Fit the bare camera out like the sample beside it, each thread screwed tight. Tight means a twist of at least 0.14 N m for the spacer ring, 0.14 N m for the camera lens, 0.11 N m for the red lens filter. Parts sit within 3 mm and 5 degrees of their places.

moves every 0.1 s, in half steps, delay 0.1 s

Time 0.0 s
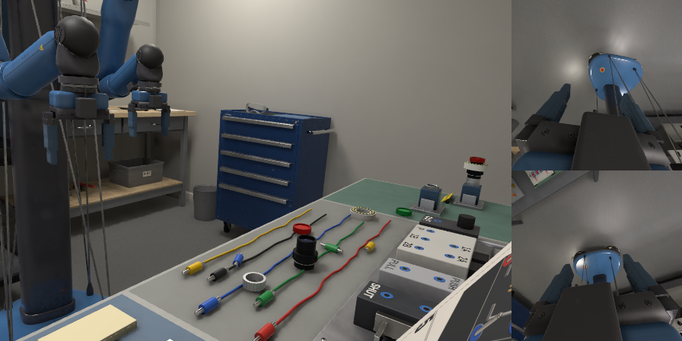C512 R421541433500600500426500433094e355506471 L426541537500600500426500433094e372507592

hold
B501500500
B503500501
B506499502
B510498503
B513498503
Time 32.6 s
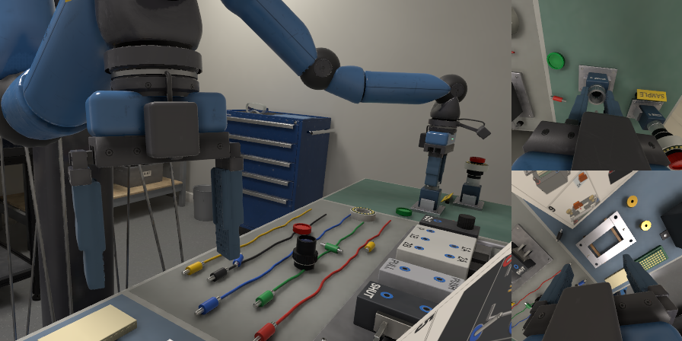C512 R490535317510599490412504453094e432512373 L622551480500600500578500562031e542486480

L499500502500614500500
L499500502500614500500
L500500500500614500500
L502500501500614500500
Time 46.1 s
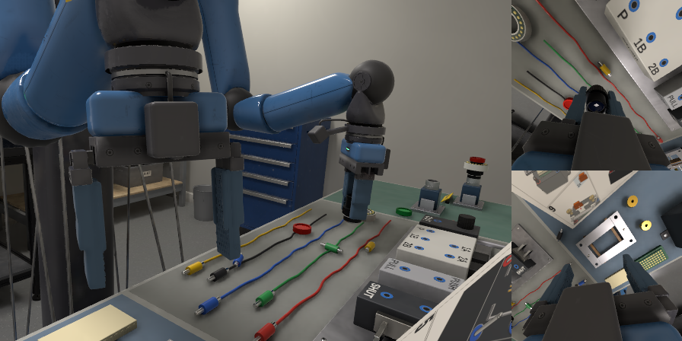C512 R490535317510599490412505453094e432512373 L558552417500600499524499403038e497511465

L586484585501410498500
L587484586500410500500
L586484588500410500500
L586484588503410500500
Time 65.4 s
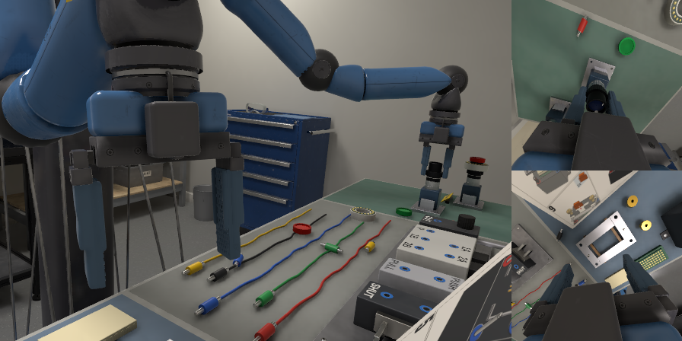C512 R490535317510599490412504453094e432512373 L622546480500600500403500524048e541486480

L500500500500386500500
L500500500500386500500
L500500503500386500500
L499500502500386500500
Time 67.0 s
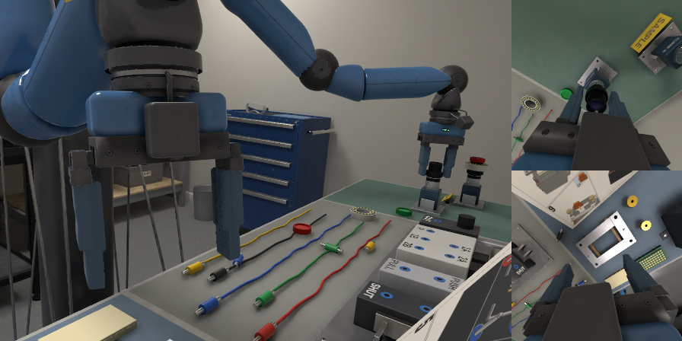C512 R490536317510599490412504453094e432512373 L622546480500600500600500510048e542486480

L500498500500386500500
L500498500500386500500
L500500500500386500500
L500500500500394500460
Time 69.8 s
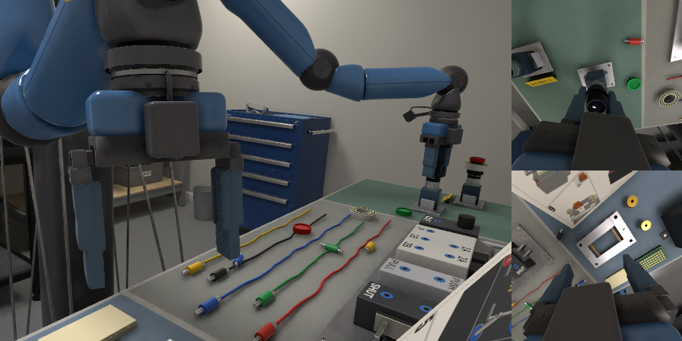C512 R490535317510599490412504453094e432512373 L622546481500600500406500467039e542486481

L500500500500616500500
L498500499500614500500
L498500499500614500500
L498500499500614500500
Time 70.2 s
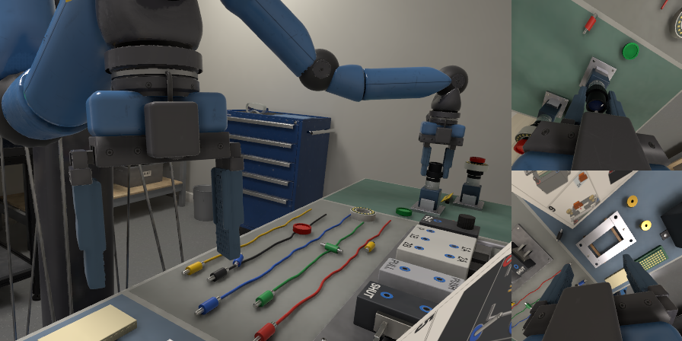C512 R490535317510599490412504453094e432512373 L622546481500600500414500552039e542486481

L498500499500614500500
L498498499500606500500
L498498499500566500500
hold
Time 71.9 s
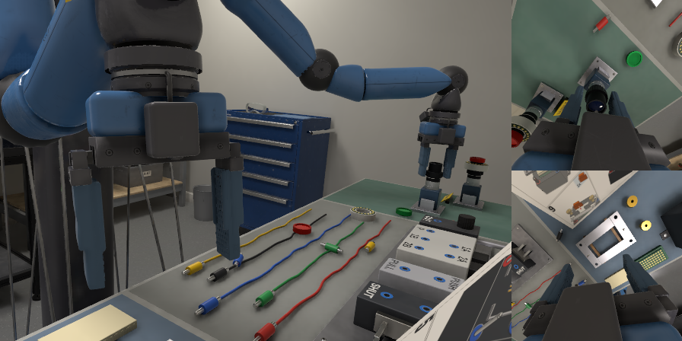C512 R490535317510599490412504453094e432512373 L622546480500600500400500490049e542486481

L498500499500386500500
L500500500500384500500
L499500502500384500500
L499498502500384500500
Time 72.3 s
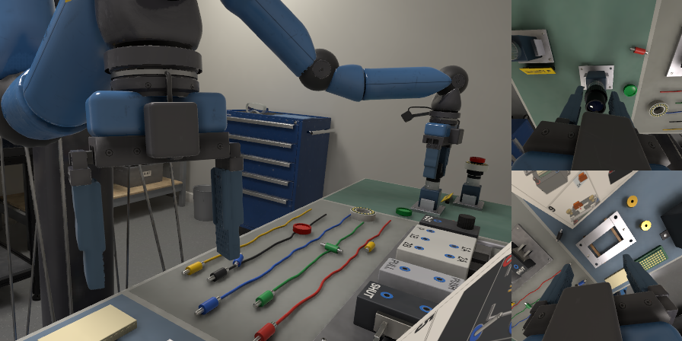C512 R490535317510599490412504453094e432512373 L622546480500600500444500417049e542486480

L500500500500384500500
L500500500500386500500
L500498500500386500500
L500498500500384500500
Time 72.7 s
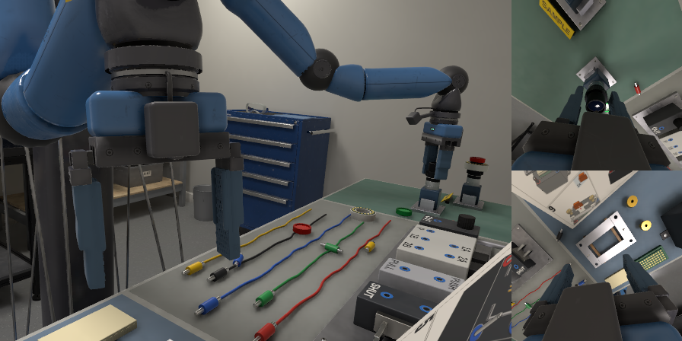C512 R490535317510599490412504453094e432512373 L622546480500600500528500404049e542486480

L500500500498384499500
L500500500498386499500
L499500502500386500500
L500498500500392500460
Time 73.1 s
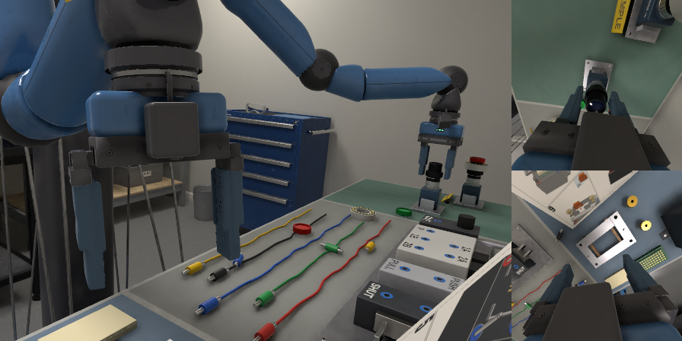C512 R490535317510599490412504453094e432512373 L622546480500600500592500461049e542486481

L498498499500432500460
L498500499500476500460
L500500500500498500500
L500500500500512500460
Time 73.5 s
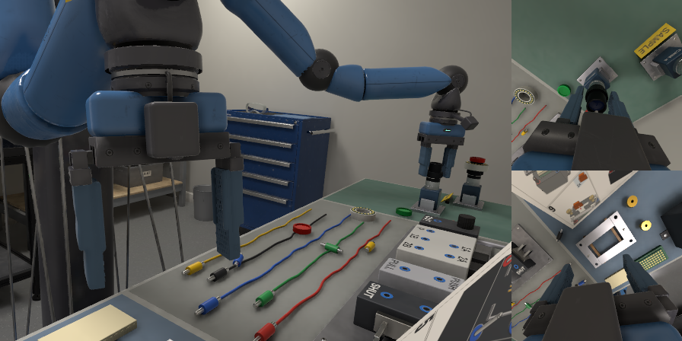C512 R490535317510599490412504453094e432512373 L622546480500600500600500501039e542486481

L500500500500552500500
L500500500500592500500
L500500500500610500500
L500500500500614500500
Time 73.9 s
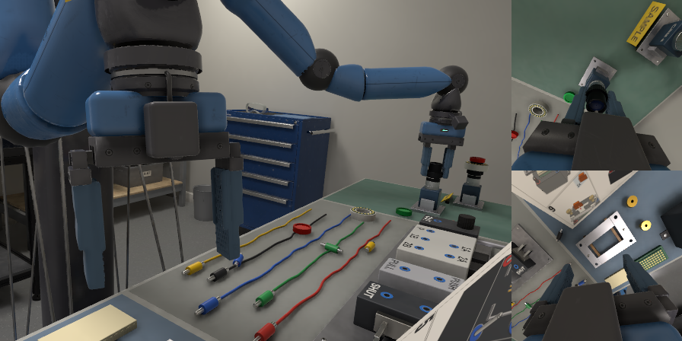C512 R490535317510599490412504453094e432512373 L622546480500600500589500455038e542486481

L500500500500614500500
L500500500500614500500
L500500500500614500500
L500500500500614500500
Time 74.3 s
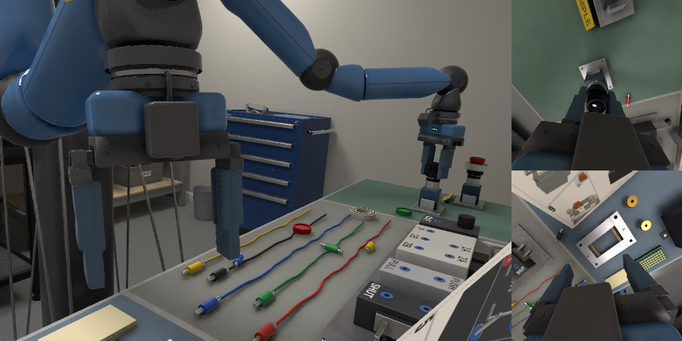C512 R490535317510599490412504453094e432512373 L621546480500600500523500403038e542486481

L500500500500614500500
L500500500500614500500
L500500500500614500500
L501500498500614500500
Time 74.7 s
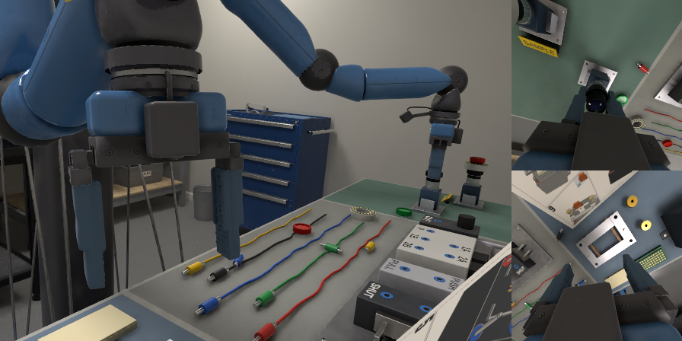C512 R490535317510599490412504453094e432512373 L621546481500600500440500420038e542486481

L501500498500614500500
L501500498500614500500
L500500500500614500500
L498500499500614500500
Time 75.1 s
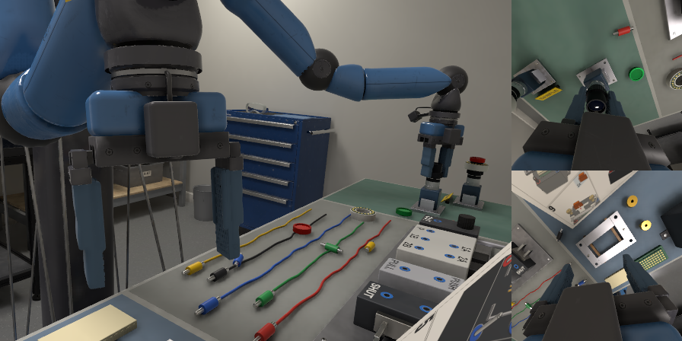C512 R490535317510599490412504453094e432512373 L622546481500600500400500494038e542486481

L498500499500614500500
L498500499500608500500
L498500499500568500500
L500498500500526500500
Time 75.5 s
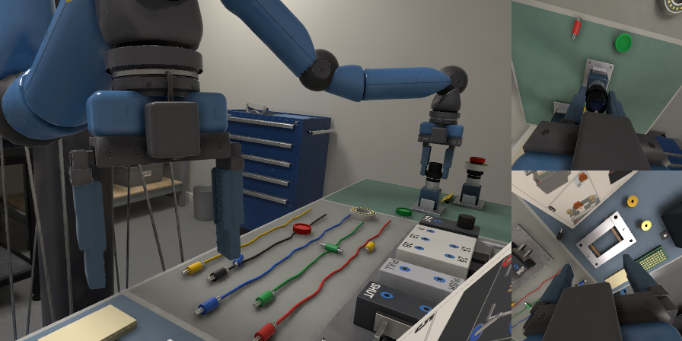C512 R490535317510599490412504453094e432512373 L622546480500600500425500566039e541486481

hold
hold
hold
hold
L500500500500518500500
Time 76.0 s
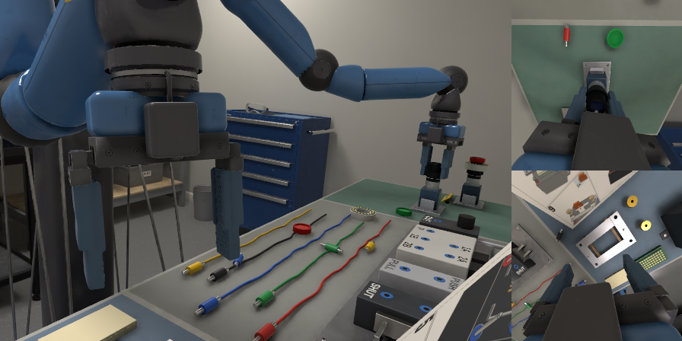C512 R490535317510599490412504453094e432512373 L621546480500600500429500570038e541486481

L500500500500532500500
L500500500500524500500
L500498500500514500500
hold
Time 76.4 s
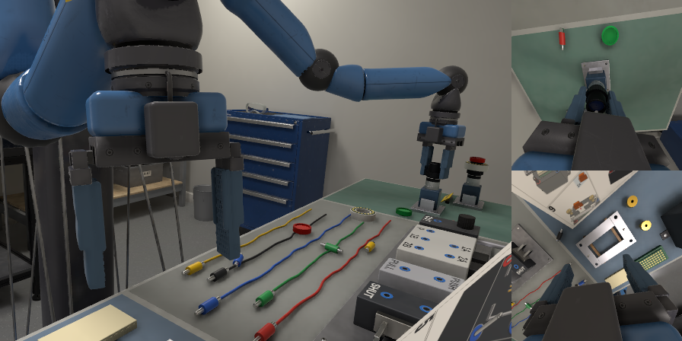C512 R490535317510599490412504453094e432512373 L622546481500600500439500579038e542486481

hold
L498500499500504500516
hold
hold
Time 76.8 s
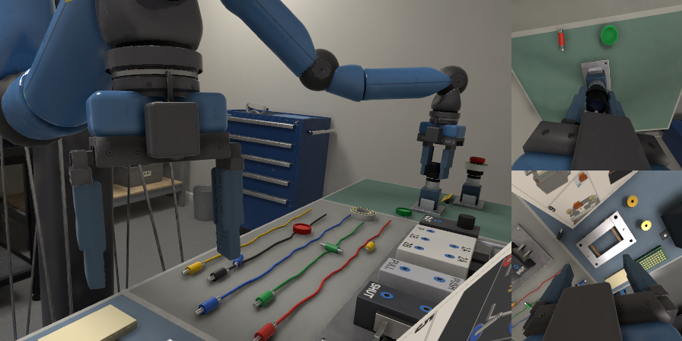C512 R490535317510599490412504453094e432512373 L622546480500600500440500580046e542486481

L500498500
hold
hold
hold
hold
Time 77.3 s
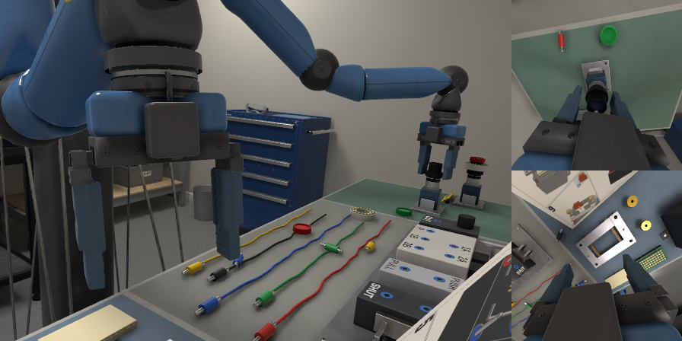C512 R490535317510599490412504453094e432512373 L622546480500600500441500581054e542486481

L495486493500476500500
L488474483500450500526
L467484455500428500500
L444504426500412500500
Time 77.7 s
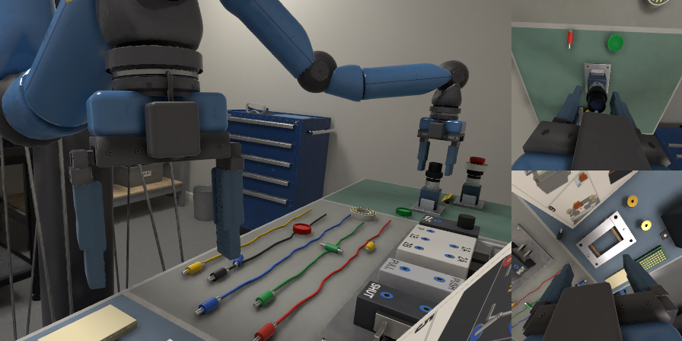C512 R490535317510599490412504453094e432512373 L618543476500600500417500556054e538489478

L428524414500406500500
L420536417500404500500
L408542436499404502500
L397542458499404502500
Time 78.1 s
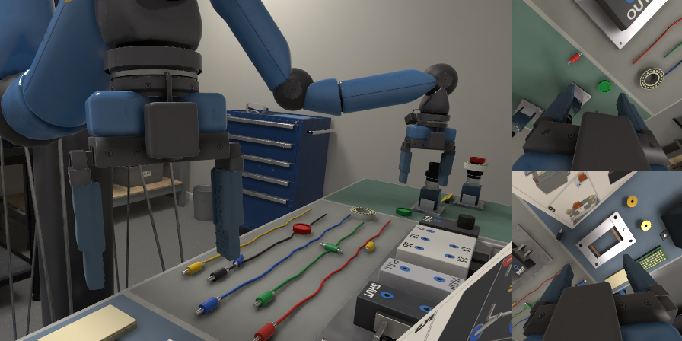C512 R490536317510599490412504453094e432512373 L601549458501600500401501487080e522502472

L393540480499404502500
L396538495499404502500
L411536502499404502500
L429532502500408500500
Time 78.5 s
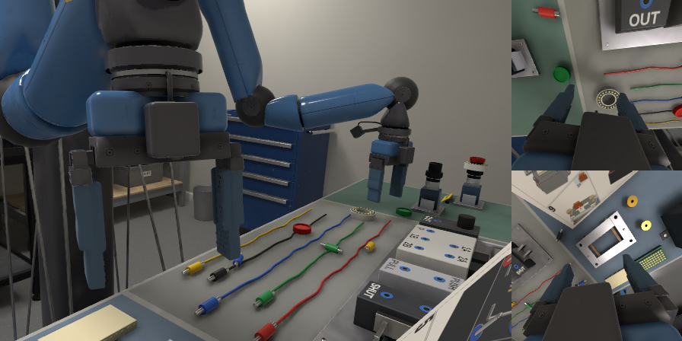C512 R490535317510599490412504453094e432512373 L579558456500600500435500424080e501511474

L455526502500420500500
L477520502499438502500
L492512501499466502500
L497506500
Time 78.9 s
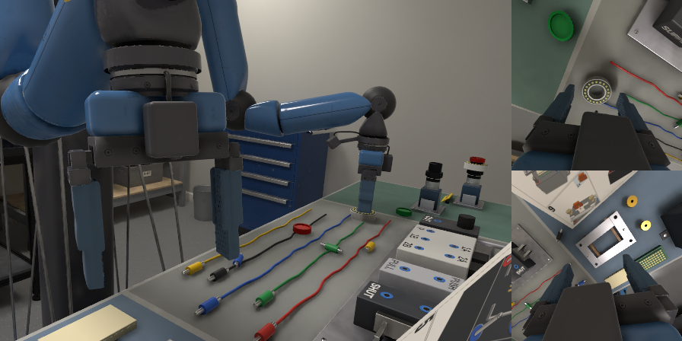C512 R490535317510599490412504453094e432512373 L572562456500600500476500403080e495513476

hold
L500500500
hold
hold
L500510500
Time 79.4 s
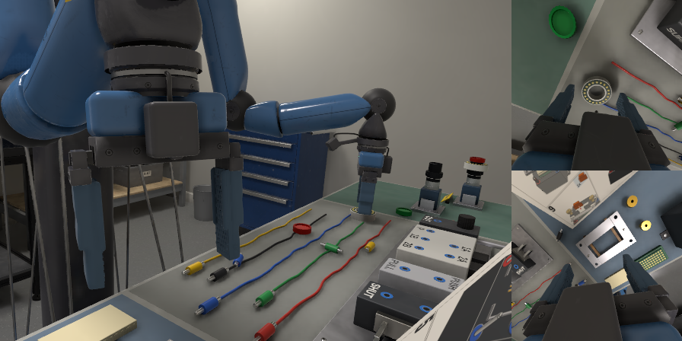C512 R490535317510599490412504453094e432512373 L572563456500600500476500403080e495513475

L500520500
L500520500
L498514499500500500460
L500508500500500500460
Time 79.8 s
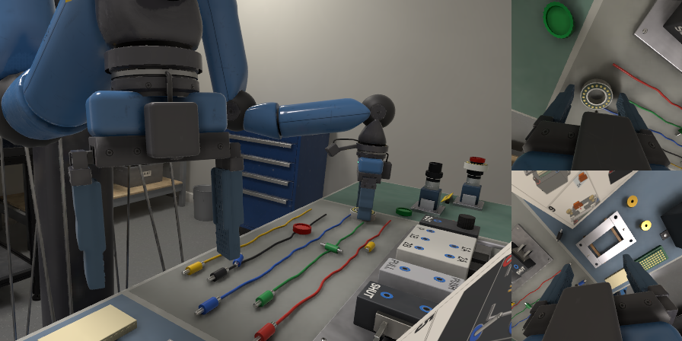C512 R490535317510599490412504453094e432512373 L572567456500600500476500403080e495513476

L499504502500500500460
L499502502500500500460
L500500500500500500460
L500500500500500500490
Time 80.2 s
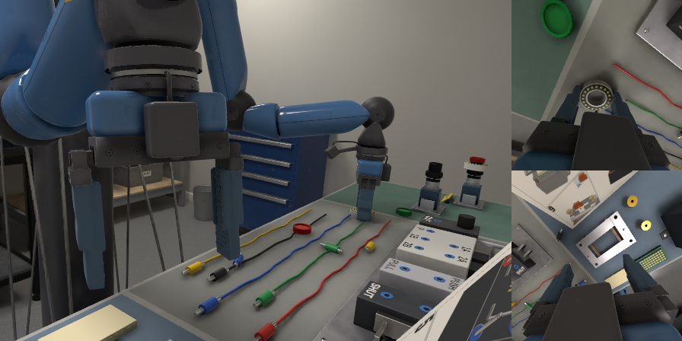C512 R490535317510599490412504453094e432512373 L572567456500600500476500403057e495513476

L500500500500500500490
L500500500500500500490
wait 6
L500502500
hold
hold
L503484503500498500500
L512462507500494500500
L540440520500492500500
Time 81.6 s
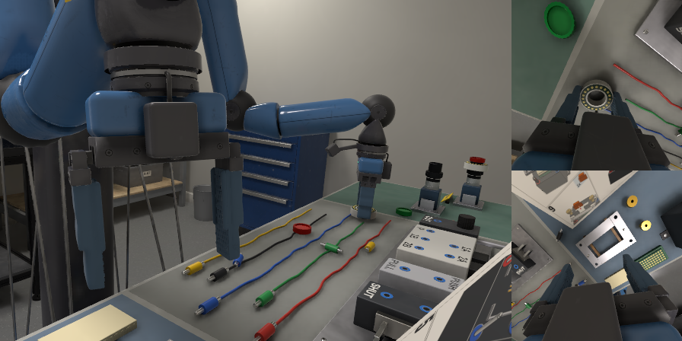C512 R490536317510599490412504453094e432512373 L573563457500600500478500402057e496513475

L567426531500490500500
L584424540500490500500
L592428546500490500500
L595430548502490501500
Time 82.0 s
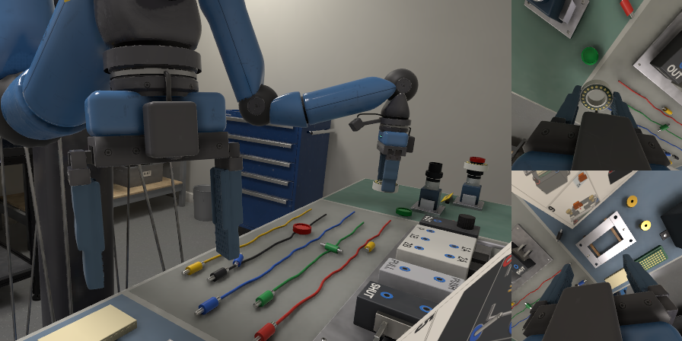C512 R490535317510599490412505453094e432512373 L590547465500600499485499401057e513507476

L596432547503490500500
L596436547501490498500
L592444546500490497500
L583460541500490497500
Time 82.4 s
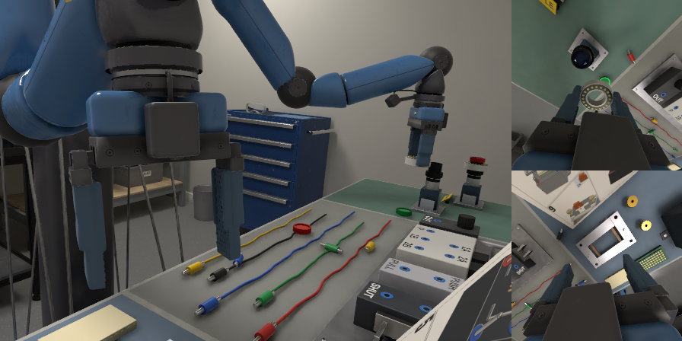C512 R490535317510599490412504453094e432512373 L611534475500600500493500400057e534493478

L568480534501490498500
L540502520500492500500
L517516508500494500500
L503514503
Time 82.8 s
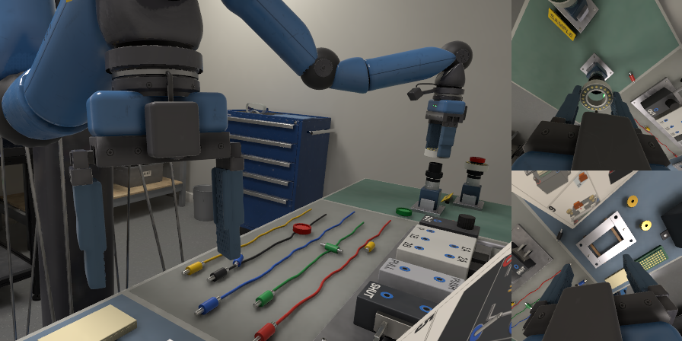C512 R490535317510599490412504453094e432512373 L622533481499600500499500400057e543485481

L500504500
L498502499
hold
hold
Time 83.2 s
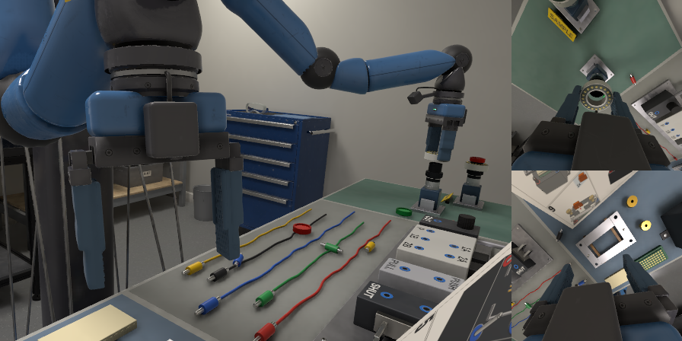C512 R490535317510599490412504453094e432512373 L622534481500600500499500400057e542485481

hold
L500500500
L498504499
L498508499
L500510500
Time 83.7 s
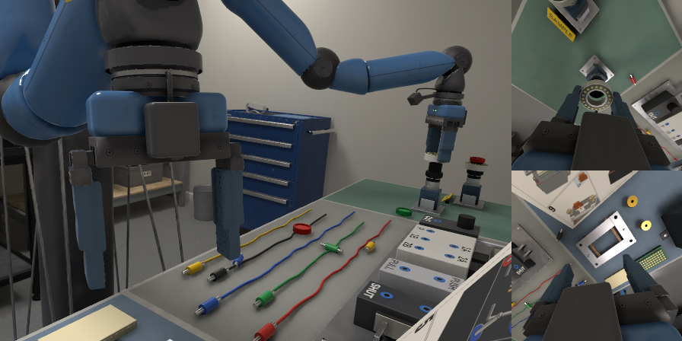C512 R490535317510599490412504453094e432512373 L622535480500600500499500400057e542485480

L499510502
L499510502
L500510500
L500510500
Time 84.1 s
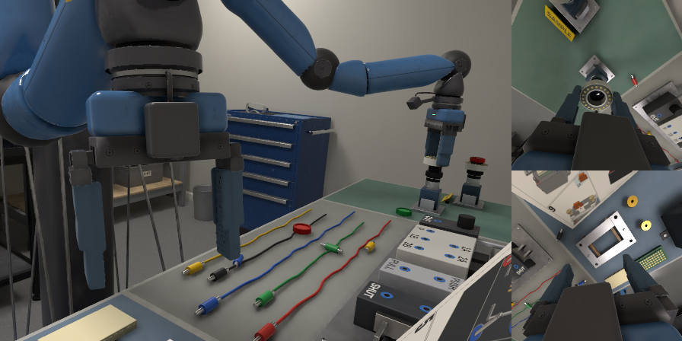C512 R490535317510599490412504453094e432512373 L622538481500600500499500400057e542486481

L500510500
L500510500
L500510500
L500510500
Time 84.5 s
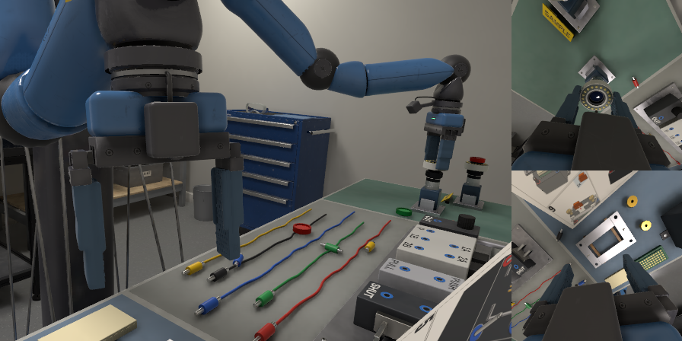C512 R490535317510599490412504453094e432512373 L622540480500600500499500400057e542486481

L497510500
L497508500
L500502500
hold
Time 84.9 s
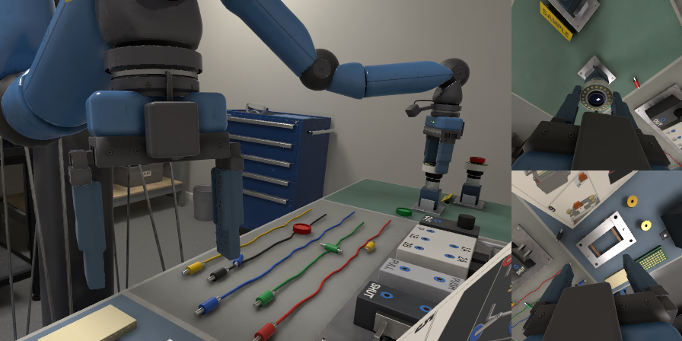C512 R490535317510599490412504453094e432512373 L621542480500600500499500400057e542486481

hold
L500502500501500498515
hold
hold
hold
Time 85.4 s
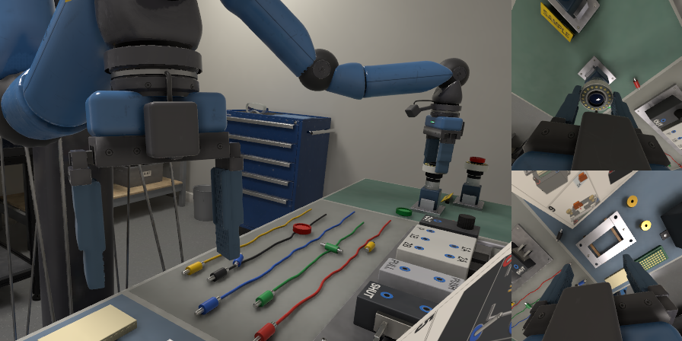C512 R490535317510599490412504453094e432512373 L622542480500600501499501400057e541486480

hold
hold
hold
hold
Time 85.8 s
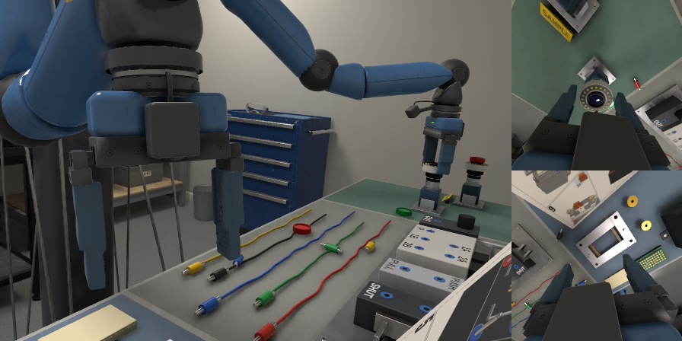C512 R490535317510599490412504453094e432512373 L622542480500600501499501400072e541486480

hold
L500496500
L500480500500504500500
L494464498500510500487
L471452482499514502500
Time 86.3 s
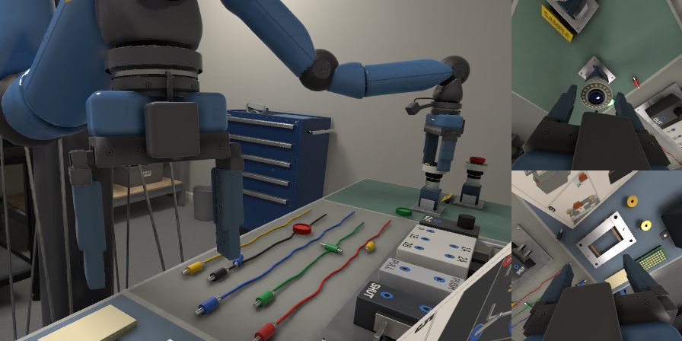C512 R490535317510599490412504453094e432512373 L621538480501600501496501400072e541487480

L442450463499518502500
L419472450498520499500
L404504440500518497500
L401524438500518497500
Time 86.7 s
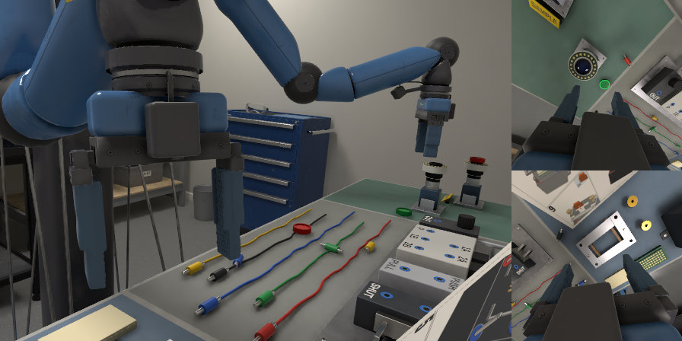C512 R490535317510599490412504453094e432512373 L605532470502600500482500402059e528498476

L404534438499520494500
L404538440500520497500
L404540440499520502500
L404540440499518504500
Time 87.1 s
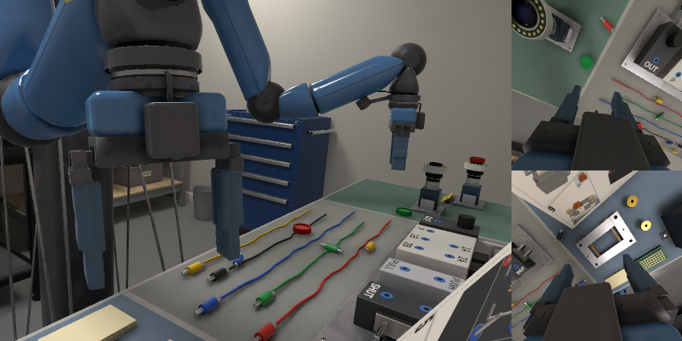C512 R490535317510599490412504453094e432512373 L584540457505600499468501405059e508509473

L401538441501518506500
L401538441501520506500
L404538440501520506500
L404538440502518504500
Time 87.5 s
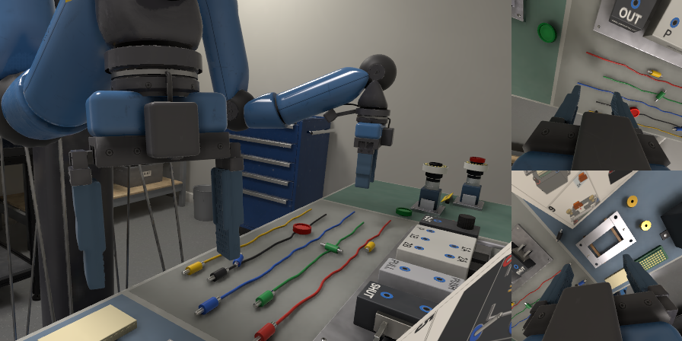C512 R490535317510599490412504453094e432512373 L562548444501600500454500411059e491514473

L406538442500518503500
L409540444499520502500
L413538445497520500500
L427536454499518502500
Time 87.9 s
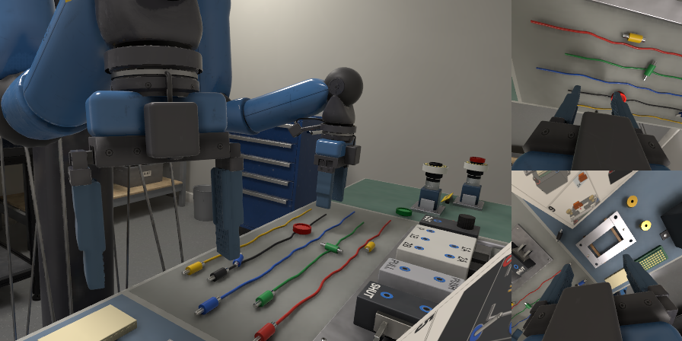C512 R490535317510599490412504453094e432512373 L542557431501600500442501419059e479515477

L444530465499518502500
L462526477499516502500
L480520486499512502500
L492512494
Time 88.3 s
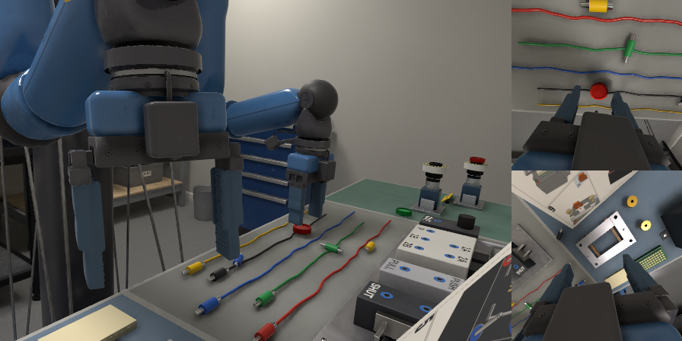C512 R490535317510599490412504453094e432512373 L533563426500600500433500426059e475515480

hold
hold
L500500500
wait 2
L498508499
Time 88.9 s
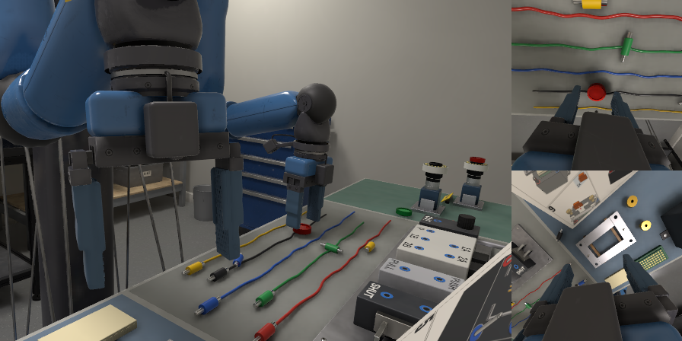C512 R490535317510599490412504453094e432512373 L533563426500600500432500427059e475515480

L497516500
L499518502501502498500
L500514500501502498460
L500508500498500499460
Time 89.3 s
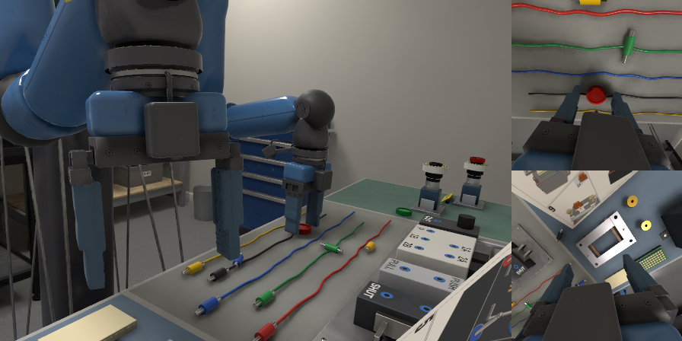C512 R490535317510599490412504453094e432512373 L533567426500600500432500427059e475515480

L500502500498500499460
L500500500500500500500
L500500500
L500500500500500500460
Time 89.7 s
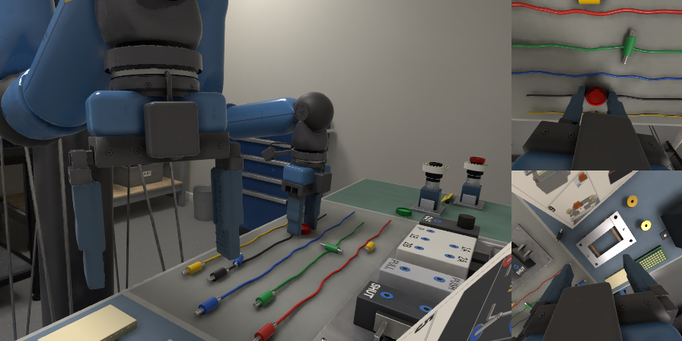C512 R490535317510599490412504453094e432512373 L533567426500600500432500427036e475515480

L500500500500500500490
L500500500500500500490
L500500500500500500490
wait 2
L511486509500474500500
L527472517500444500500
L553462533500422500500
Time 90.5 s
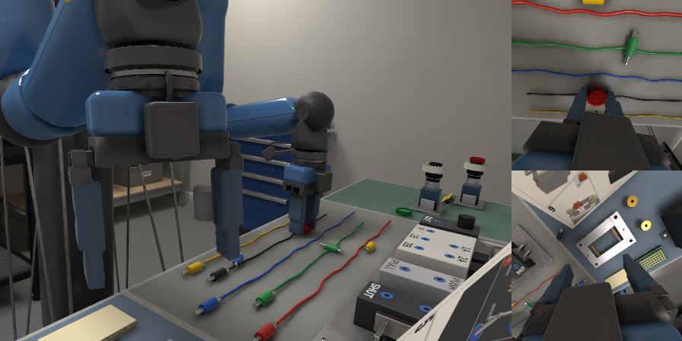C512 R490535317510599490412504453094e432512373 L534565427500600500442500418035e475515480

L578458550500406500500
L594458558500400500500
L599460562500398500500
L600460563500398500500
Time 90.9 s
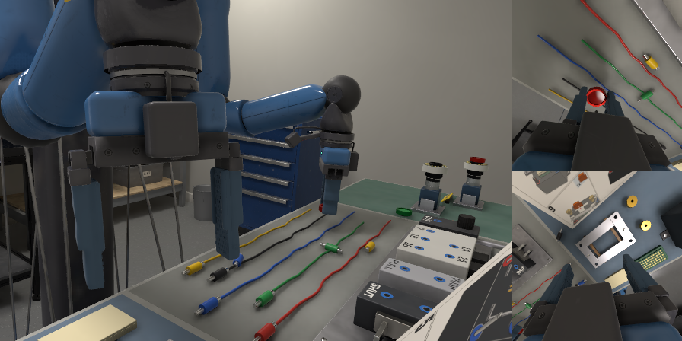C512 R490535317510599490412505453094e432512373 L552556438500600499510499401035e485515475

L600460563502398501500
L600460563502398501500
L602462562501398498500
L602462562501398498500
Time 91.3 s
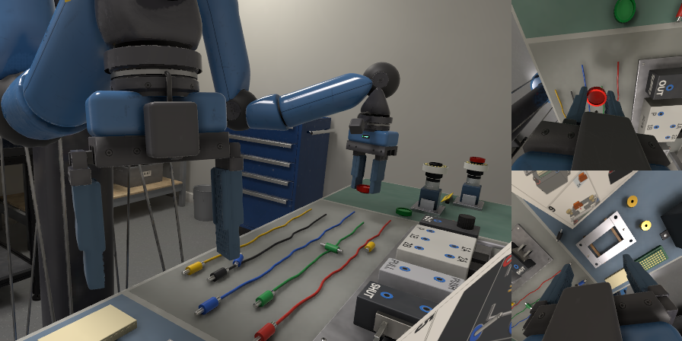C512 R490535317510599490412505453094e432512373 L574548451499600499577500437035e503511473

L602460565501400498500
L602460565501400498500
L602460562501398498500
L600462561501398498500
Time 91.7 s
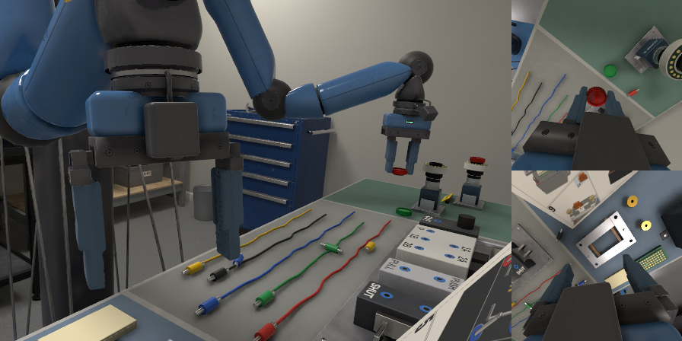C512 R490535317510599490412505453094e432512373 L597539465500600500600500509035e523501475

L596466560500398500500
L582474551501398498500
L567484541501402498500
L545496527501416498500
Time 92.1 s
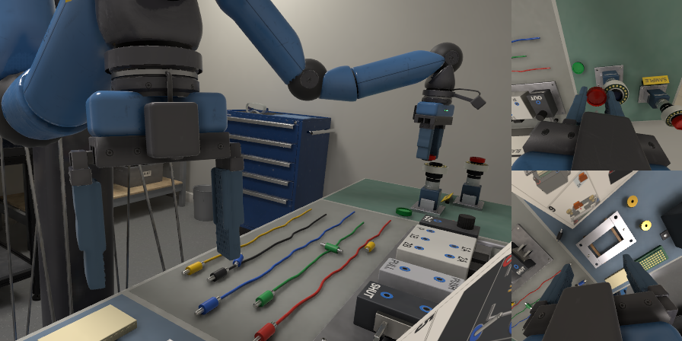C512 R490535317510599490412504453094e432512373 L616533478499600500564501577035e540488480

L524504515500436497500
L511506506500464497500
L503504500
hold
